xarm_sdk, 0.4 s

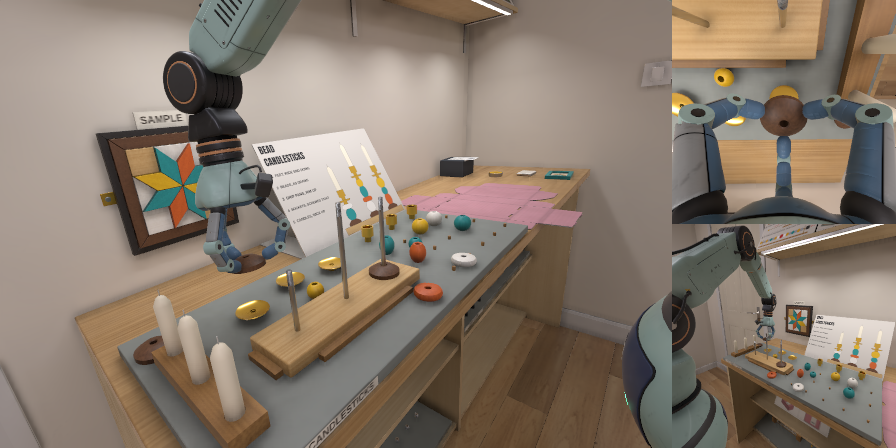R 506 200 914, -11 1 -99, 49 87 -5, 46, tips 0 -31 133, 27 15 133, -27 15 133. Base. Camera 87 421 1109, 68 -67 -31, -72 -69 -9
arm.set_servo_cartesian([505.7, 199.8, 914.2, -177.3, -5.8, 150.1])
arm.set_gripper_position(276)
arm.move_thumb(0.0, -31.4, 132.9)
arm.move_index(26.8, 15.4, 132.8)
arm.move_middle(-26.9, 15.2, 132.8)
base.move(0.0, 0.0, 0.0)

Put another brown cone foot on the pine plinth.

arm.set_servo_cartesian([434.2, 199.4, 947.7, -179.4, -0.7, 150.2])
arm.set_gripper_position(187)
arm.move_thumb(0.0, -28.9, 131.9)
arm.move_index(23.5, 12.9, 131.0)
arm.move_middle(-23.9, 13.8, 131.2)
base.move(0.0, -0.1, 0.0)
